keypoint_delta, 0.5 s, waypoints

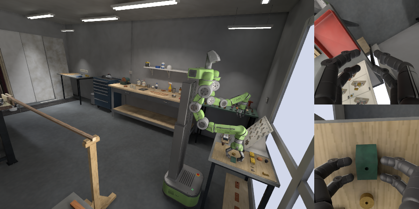R 714 762 973, -10 98 -18, -87 0 50, 51, tips 18 -34 133, 18 33 132, -18 34 132, -18 -34 132. L 1080 590 1581, 0 100 0, 89 0 46, 26, tips 18 21 146, 18 -21 147, -18 -21 147, -18 21 147. Base. Camera 766, 3 32 95, 100 -8 0

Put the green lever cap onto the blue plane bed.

R500503500472501516525500485t500511498i500490499m500491499r500512499 L501500499496500499504500503t500500500i500500500m500500500r500500500 B500500500
